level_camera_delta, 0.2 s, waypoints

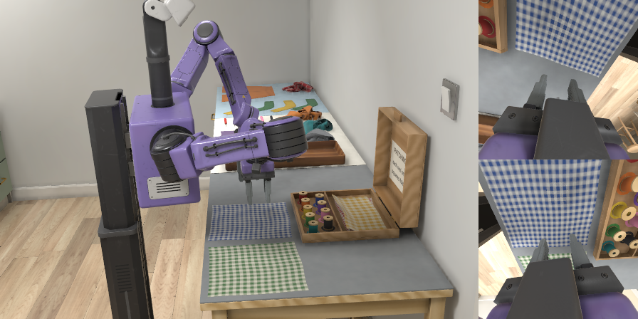R 24 663 1478, 0 100 0, 99 0 14, 44. L -3 664 1665, 0 100 0, -99 0 -14, 44. Base. Camera 762, -2 34 94, 100 5 0

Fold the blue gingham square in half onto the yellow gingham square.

R500501500501500500500 L500500501500500500500 B474502421
